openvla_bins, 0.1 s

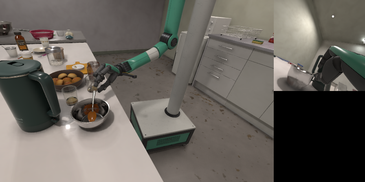R -179 -23 617, -42 79 -45, -18 -56 -81, 9, tips 21 37 153, 23 79 155, 8 54 93. Camera 1185, 8 -83 -55

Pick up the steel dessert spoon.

126 132 126 128 128 128 19 128 128 128 128 128 128 128 128 128
